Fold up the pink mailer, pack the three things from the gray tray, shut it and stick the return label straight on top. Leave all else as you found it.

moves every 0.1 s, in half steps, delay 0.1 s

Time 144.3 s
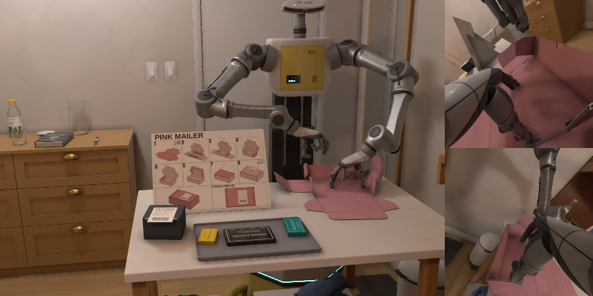C514 R597631721528596497595472489029t515519622i517582623m507547580r489543571e481579760 L623655693497600499600503499104t509510632i525387634m507387635r490457572e689551742

hold
hold
hold
hold
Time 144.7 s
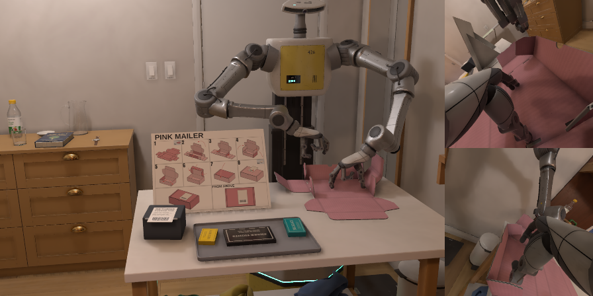C514 R597631721528596497595472490029t515519622i517582623m507547580r489543571e481579760 L623655693497600499600503499104t509510632i525387634m507387635r490457572e689551742

hold
R511514519501502504500
R519532542501504512500
R528550566504506519500
R531558571503508522500 Lm497508502
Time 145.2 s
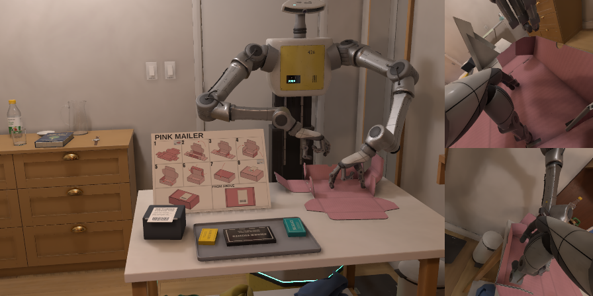C514 R599635727522597497597477488029t515519622i517582623m507547580r489543571e483583762 L623655693497600499600503499104t509510632i525387634m507387635r490457572e689550742

R526562545503508522500
R517560508502506521500
R507536471
R501506448
